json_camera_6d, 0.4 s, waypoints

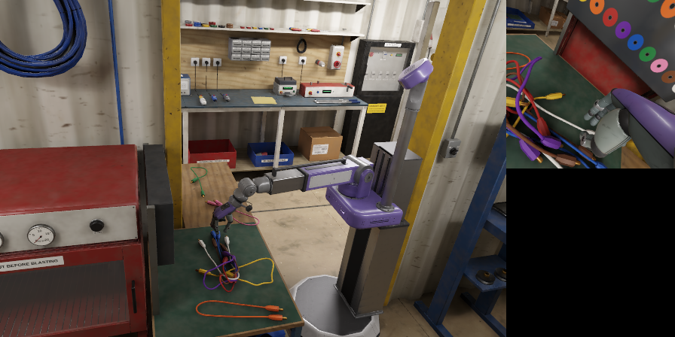R -141 276 1679, -7 89 45, -95 8 -31, 19, tips 15 32 122, 23 66 123, 6 65 123, -8 31 78, -18 32 70. Base. Camera 1157, 8 -89 -45
{"arm": {"position": [-0.141, 0.276, 1.679], "rotation": [0.311, 0.445, -0.840, -0.948, 0.079, -0.309], "gripper": 0.019, "thumb": [0.015, 0.032, 0.122], "index": [0.023, 0.066, 0.123], "middle": [0.006, 0.065, 0.123], "ring": [-0.008, 0.031, 0.078], "little": [-0.018, 0.032, 0.070]}, "base": [0.000, 0.000, 0.000]}

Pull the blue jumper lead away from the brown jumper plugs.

{"arm": {"position": [-0.156, 0.343, 1.742], "rotation": [0.309, 0.448, -0.839, -0.948, 0.077, -0.308], "gripper": 0.022, "thumb": [0.015, 0.029, 0.122], "index": [0.024, 0.066, 0.123], "middle": [0.006, 0.066, 0.123], "ring": [-0.008, 0.031, 0.078], "little": [-0.018, 0.032, 0.071]}, "base": [0.000, 0.000, 0.000]}
